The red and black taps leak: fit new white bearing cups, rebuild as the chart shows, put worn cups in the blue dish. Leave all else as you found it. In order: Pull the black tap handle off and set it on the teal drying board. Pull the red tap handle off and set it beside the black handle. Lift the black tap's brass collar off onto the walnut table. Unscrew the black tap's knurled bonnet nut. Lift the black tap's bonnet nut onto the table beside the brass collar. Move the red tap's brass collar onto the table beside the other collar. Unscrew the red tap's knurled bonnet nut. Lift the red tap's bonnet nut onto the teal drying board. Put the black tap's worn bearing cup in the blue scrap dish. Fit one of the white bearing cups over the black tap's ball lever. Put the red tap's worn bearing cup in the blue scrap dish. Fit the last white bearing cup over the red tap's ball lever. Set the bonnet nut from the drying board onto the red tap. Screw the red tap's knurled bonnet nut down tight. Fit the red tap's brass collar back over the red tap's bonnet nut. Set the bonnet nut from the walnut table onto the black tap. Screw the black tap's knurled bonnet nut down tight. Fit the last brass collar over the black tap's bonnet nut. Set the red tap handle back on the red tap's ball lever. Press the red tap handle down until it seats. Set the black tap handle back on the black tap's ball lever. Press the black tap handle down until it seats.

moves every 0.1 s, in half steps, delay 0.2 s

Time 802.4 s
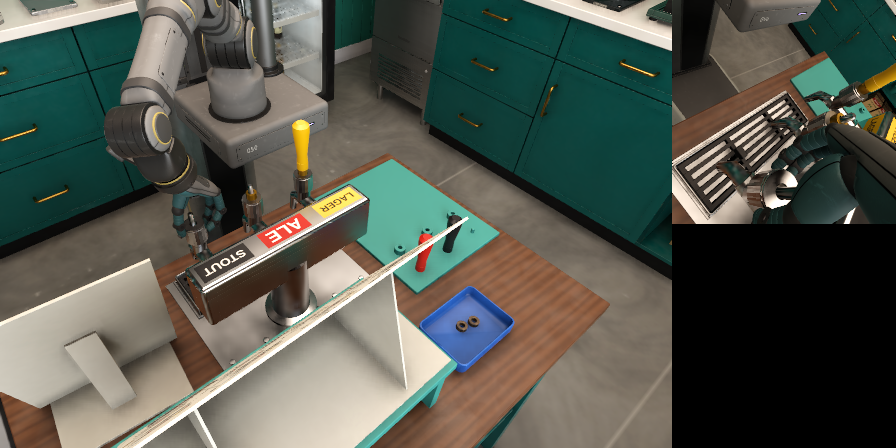C544 R444635385477595480572531563034t512514605i520561606m505561605e443563451

R501498491500648500500t502518497i499492498m500492498
R501498491500652500500t501513498i499493498
R499500492500654500500t501509498i499494498m500494498
R496500491498654501500t501510498m499493498e532468541
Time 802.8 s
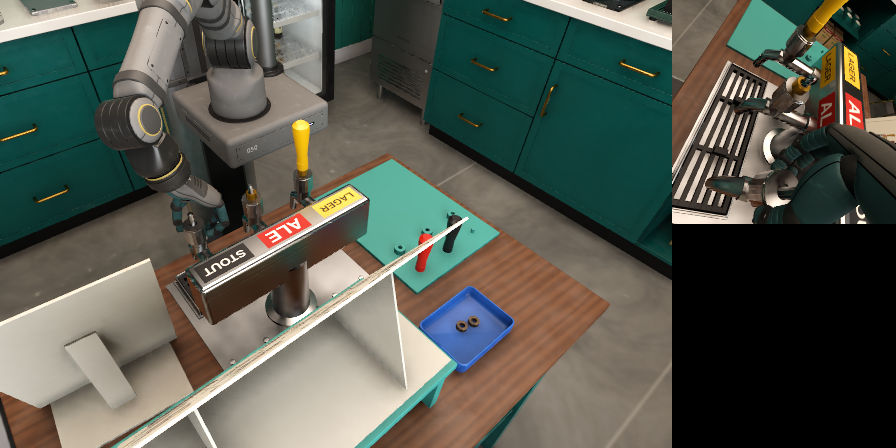C544 R445635385469595500595531500031t513517604i520560605m506561605e444559456

R494498491498654501500e538472541
R493498494498654501500t501512498i499494499e543476537
R491498495500652500500t501514497i499493499m500492498e546482533
R490498497500652500500e552490527
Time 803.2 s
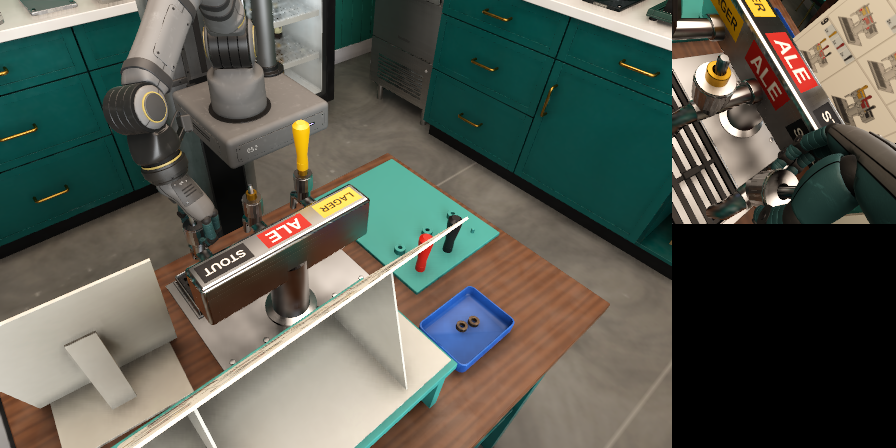C544 R445635384479595524563532429031t513517604i520560605m505561605e449554462

R489498500500652500500t500514497i499492498e560498519
R490498502498654501500m500491497
R491500504498654501500
R491498506499654503500
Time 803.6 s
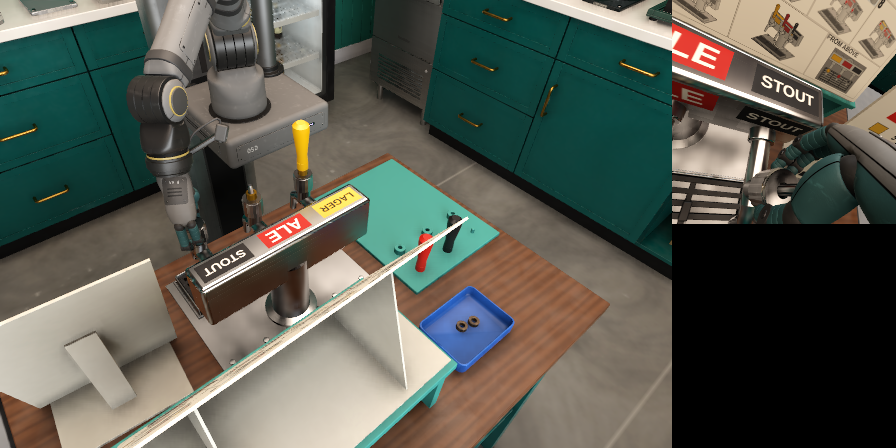C544 R444635384504595532490532406031t513517604i521560605m506562605e458553466

R492498507501654502500
R493498509501654502500
R495498509501654502500
R496498510503654501500
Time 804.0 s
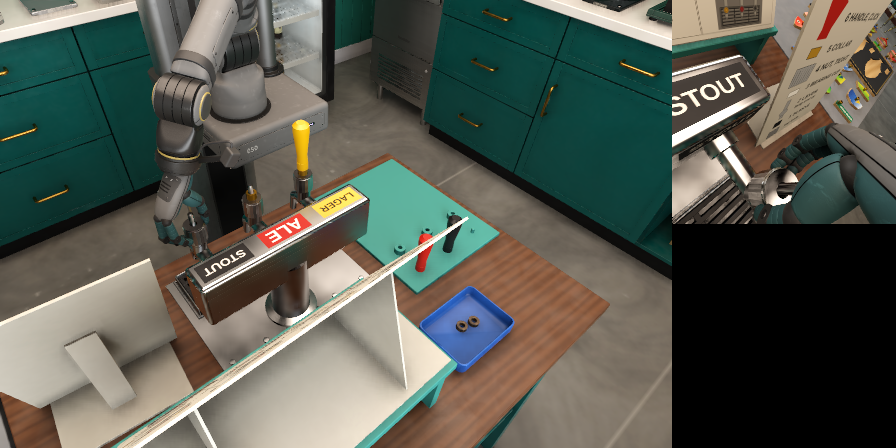C544 R444635384526595518423532444031t513517604i521560605m506562605e469558464

R498498512503654501500
R500498511502654499500t499512498i498494499m499493498
R503498512500654500500t499513497i498493499m499492498
R505498511502654499500t500514497
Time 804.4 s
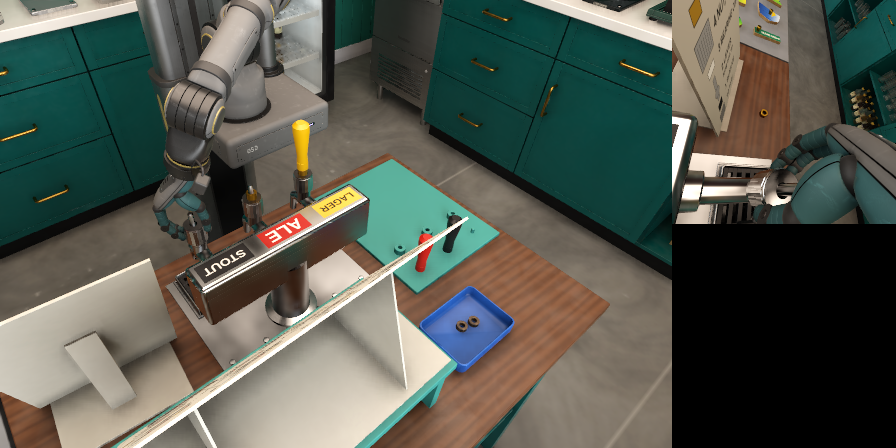C544 R444635384531595493407531520031t513517604i521559605m506561605e475567458

R506498509502646499500t500515497
R507498506502606499500
R504498505502560499500
Rt500513497
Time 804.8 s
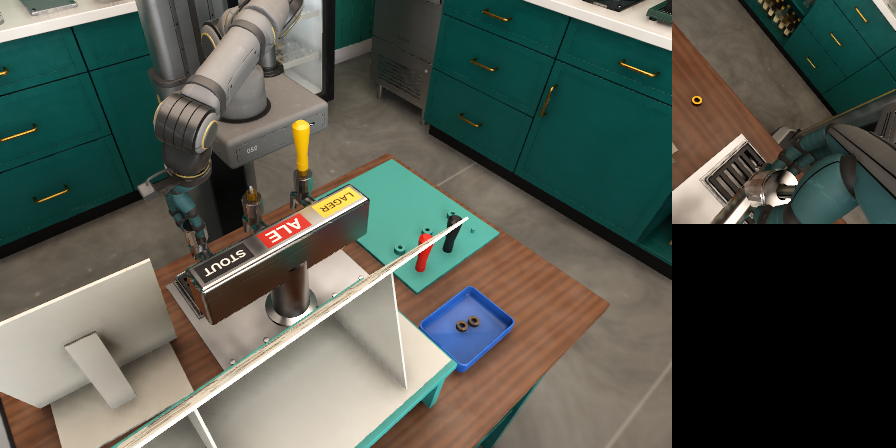C544 R444635384514595472457531585031t512517604i520559605m505561605e473574451

Rt500515497
hold
hold
R501498502500500500500
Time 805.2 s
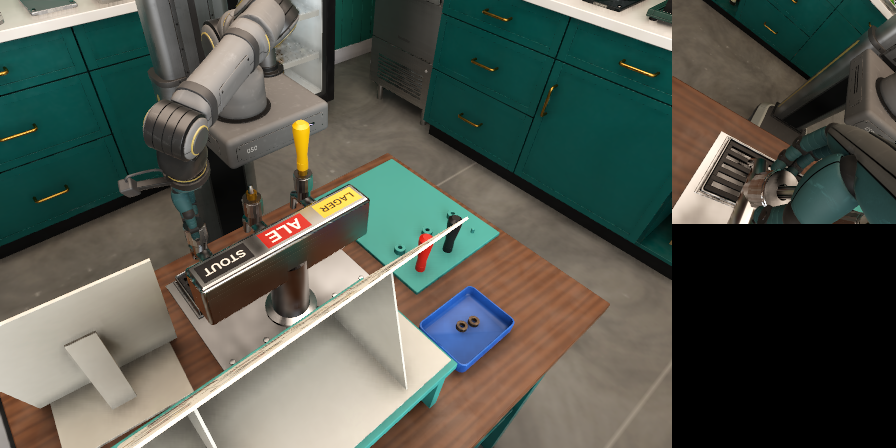C544 R444635385511595471467531589031t512516604i520559605m505560605e473574450

hold
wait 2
R501498502499494498500t500513497i500495498m500494498
R503498501499488498500t500505499i500498499m500497499
R503498501499472498500t500499500i500501500m500501500
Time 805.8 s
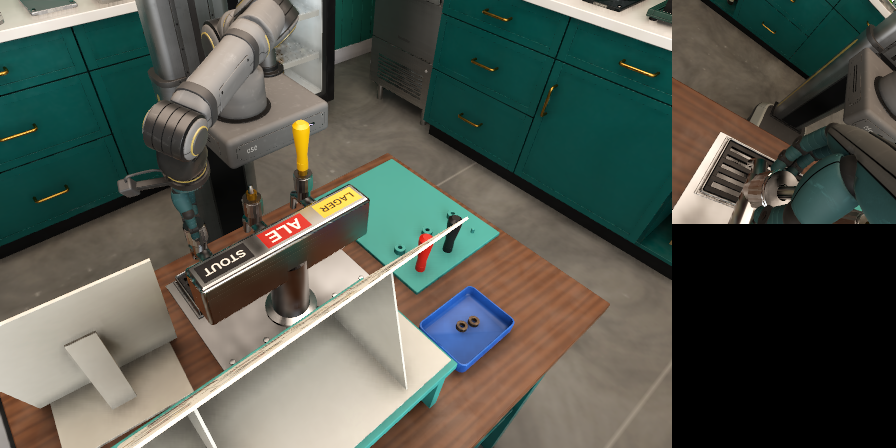C544 R444635385510595471467530589031t512516604i520559605m505560605e473575450

R500498500500450500500t500499500
R499498498500416500500t499499500i500502500m500502500
R497498497500384500500t499498500i500502500m500503500
R496498495500362500500t499496500i500505500m500505500
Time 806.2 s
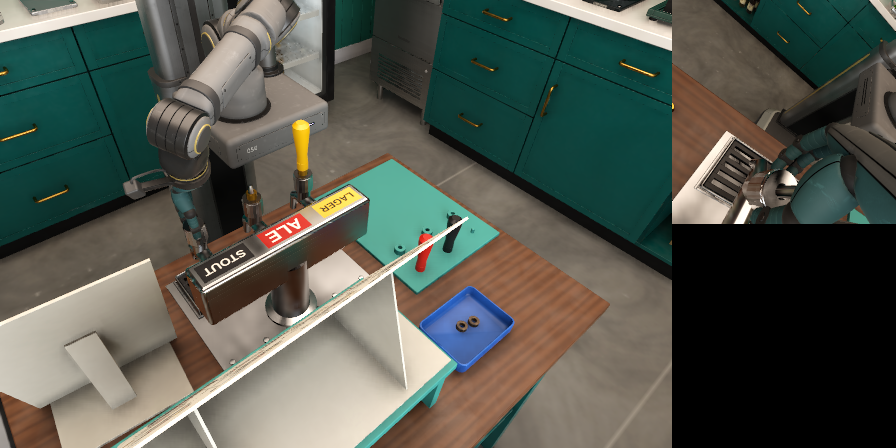C544 R444635385517595474448531580035t513514605i520561605m505562605e474573452

R498500494500350500500t500495500i499508500m500505500
R499500492500346500500t500498500i500506500
R499500492498346501500i500503500m500502500
R501500493498346501500
